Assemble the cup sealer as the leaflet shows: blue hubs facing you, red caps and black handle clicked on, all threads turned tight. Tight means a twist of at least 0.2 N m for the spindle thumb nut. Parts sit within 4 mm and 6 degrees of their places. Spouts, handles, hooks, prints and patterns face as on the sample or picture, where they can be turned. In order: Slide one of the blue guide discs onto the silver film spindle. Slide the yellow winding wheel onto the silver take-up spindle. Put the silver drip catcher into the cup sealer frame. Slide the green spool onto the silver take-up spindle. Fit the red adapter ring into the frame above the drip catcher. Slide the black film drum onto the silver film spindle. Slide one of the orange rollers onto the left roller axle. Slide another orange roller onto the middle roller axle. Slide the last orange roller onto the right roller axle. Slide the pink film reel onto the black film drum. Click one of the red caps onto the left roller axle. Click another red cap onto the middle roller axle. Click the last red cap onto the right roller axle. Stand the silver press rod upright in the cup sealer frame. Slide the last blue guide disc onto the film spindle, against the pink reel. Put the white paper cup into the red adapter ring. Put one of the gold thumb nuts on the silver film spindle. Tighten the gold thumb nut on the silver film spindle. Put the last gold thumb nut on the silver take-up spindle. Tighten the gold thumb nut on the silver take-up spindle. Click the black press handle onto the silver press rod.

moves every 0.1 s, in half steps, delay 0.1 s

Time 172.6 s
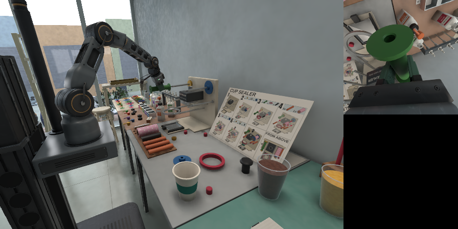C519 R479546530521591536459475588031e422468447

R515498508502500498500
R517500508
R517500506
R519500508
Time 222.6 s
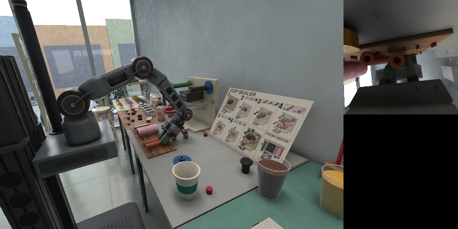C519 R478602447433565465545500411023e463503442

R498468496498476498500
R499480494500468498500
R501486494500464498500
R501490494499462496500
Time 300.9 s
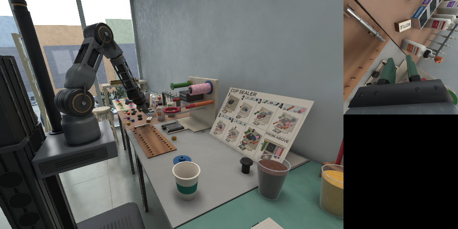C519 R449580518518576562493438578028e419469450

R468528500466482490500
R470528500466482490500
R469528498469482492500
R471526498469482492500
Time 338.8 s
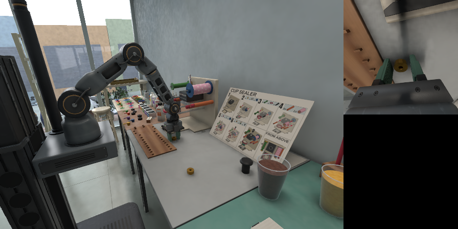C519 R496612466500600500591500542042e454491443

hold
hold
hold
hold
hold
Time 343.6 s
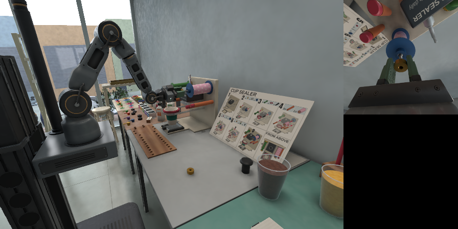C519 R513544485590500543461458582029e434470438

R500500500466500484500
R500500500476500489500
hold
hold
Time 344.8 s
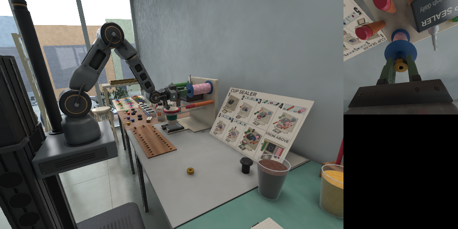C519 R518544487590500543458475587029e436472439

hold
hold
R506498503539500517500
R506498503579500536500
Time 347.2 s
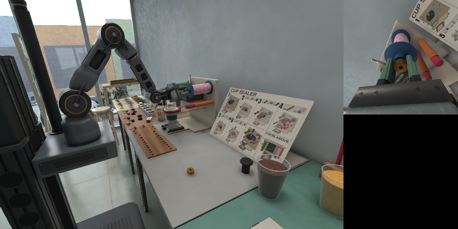C519 R518543487591500542520589459029e436472440

R504500503596498542500
R504500503596498542500
R504500503596500544500
R504500501596500544500
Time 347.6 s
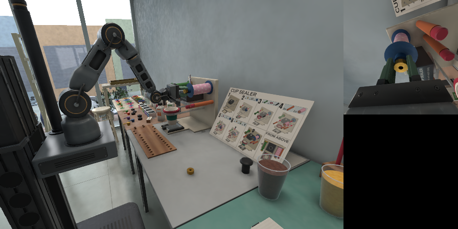C519 R518544487591500542491598520029e436472439

R504500501596500544500
R504500501596500544500
R504500503596500544500
R504500503588500539510
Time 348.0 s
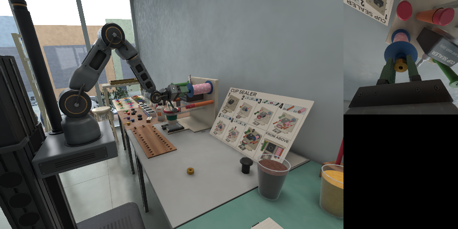C519 R518544487591500542462544581029e436472440

R504500501553500523507
hold
hold
hold
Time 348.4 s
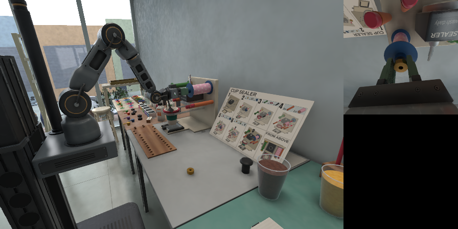C519 R519544487591499542458511590034e436472440

hold
hold
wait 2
R500500500461500483500
R500498500421500464500
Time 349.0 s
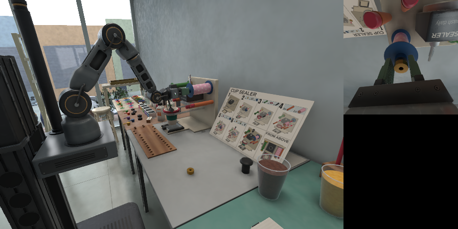C519 R519544487591499542458515590036e437472440

R500498500406500458500
R500500500402500456500
R500500500399500455500
R500500500401500454500
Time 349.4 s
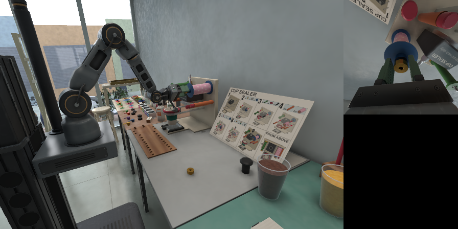C519 R519544487591500542475581553036e436472440

R500500500402500456500
R500500500402500456500
R500498500402500456500
R500500500402500456500
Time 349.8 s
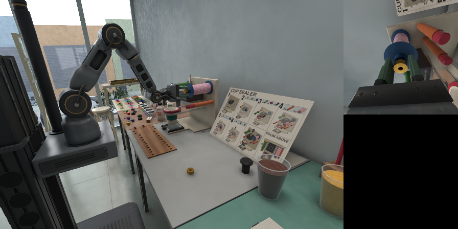C519 R519544487591500543508598483036e436472440

R500500500401500454500
R500500500401500454500
R500500500402500456500
R500500500402500456500
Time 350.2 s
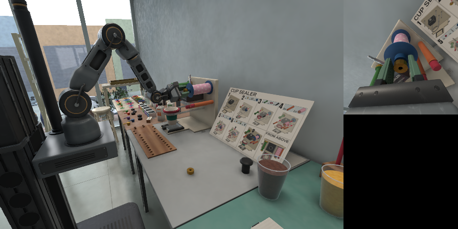C519 R519544487591499542536552423036e436472440

R500500500402500456500
R500500500401500454500
R500498500403500454500
R500500500402500456500
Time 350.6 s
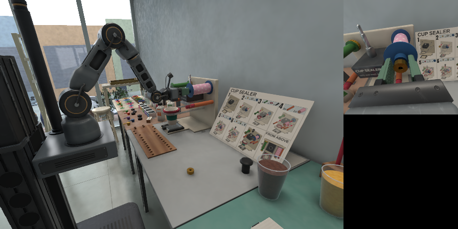C519 R519544487590499543541474413036e436472440

R500500500402500456500
R500500500404500456500
R500500500401500454500
R500500500401500454500
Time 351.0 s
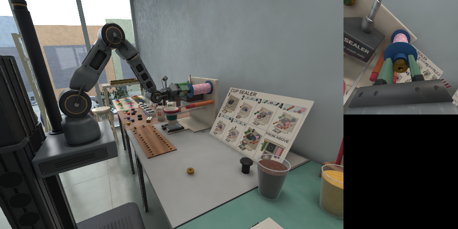C519 R519544487590500543520411458036e436472440

R500500500401500454500
R500500500401500454500
R500500500402500456500
R500500500404502456483
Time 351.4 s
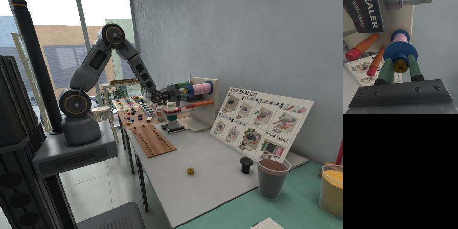C519 R519544488590500543485406530036e436472439

R500500500403500454500
R500500500408500457500
R500500498442500475500
R500500500481500492500
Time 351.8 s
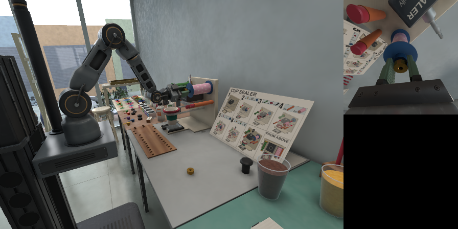C519 R519544487590500543462455580029e436472440

hold
R500500500506500503500
R500500500543500519500
R500500500579500536500
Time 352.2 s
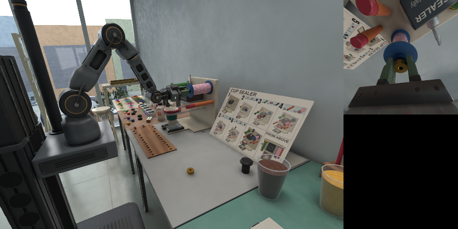C519 R519544488590500543462452579028e436472440

R500500500594500542500
R500500500596500544500
R500500500599500546500
R500500500599500546500
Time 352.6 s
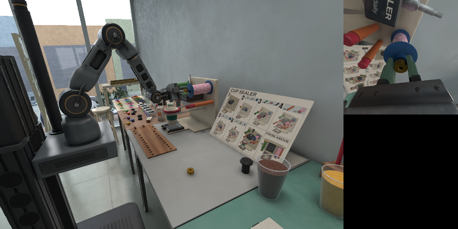C519 R519544488590499543488404525028e436472440

R500500500599500546500
R500500500599500546500
R498500500596500544500
R498500500596500544500
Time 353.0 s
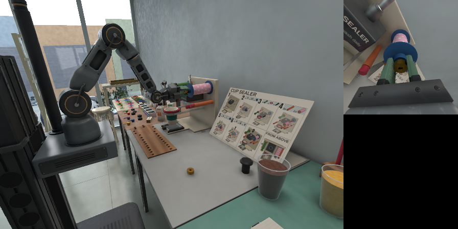C519 R519544488590499543521414453028e436472440

R498500500599500546500
R498500500599500546500
R498500500599500546500
R498500500598498544500
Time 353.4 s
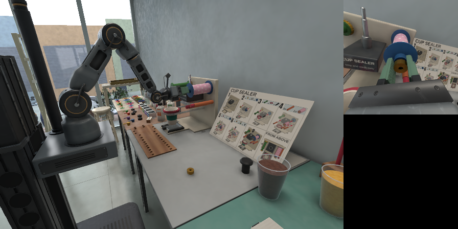C519 R519544488591499542541479411028e436472440

R498500500599498546500
R498500500599498546500
R498500498598498544500
R498500498598498544500
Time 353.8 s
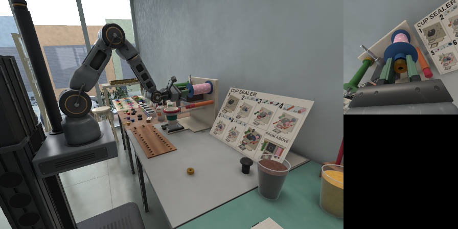C519 R519544488591500542535558426028e436472440

R498500500599500546500
R498500500598500544500
R498500500598498544500
R498500498598498544500
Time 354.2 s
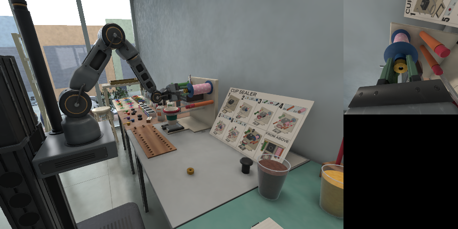C519 R519544488591500542506599488028e436472440

R498500498598500544500
R498500498599500546500
R498500498598500544500
R498500498598500544500
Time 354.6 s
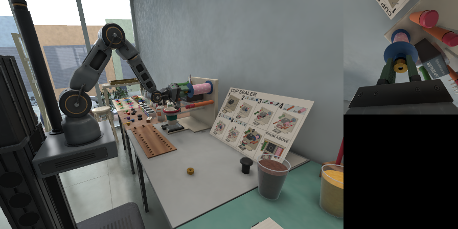C519 R519544488591500543473577558028e436472440

R498500498598500544500
R498500498592500543500
R498500498558500525500
R498500498519500510500
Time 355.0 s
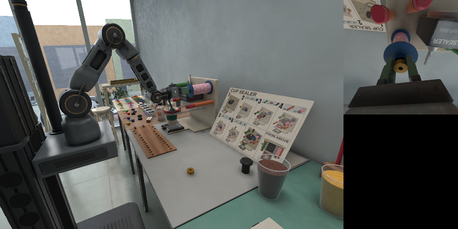C519 R519544488591500543458513590028e436472440

hold
hold
R498500498498500498510
R498500498496500499508
hold
